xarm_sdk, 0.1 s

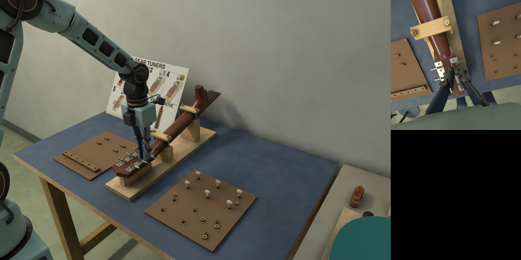R 503 104 102, 1 0 -100, 10 -99 0, 11. Base. Camera -5 -602 672, 64 59 -50, 67 -74 -2
arm.set_servo_cartesian([502.8, 104.5, 101.5, 180.0, -0.5, 5.9])
arm.set_gripper_position(68)
base.move(0.0, 0.0, 0.0)

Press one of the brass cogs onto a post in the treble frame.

arm.set_servo_cartesian([502.9, 104.4, 100.2, 180.0, -0.5, 5.9])
arm.set_gripper_position(0)
base.move(0.0, 0.1, 0.0)
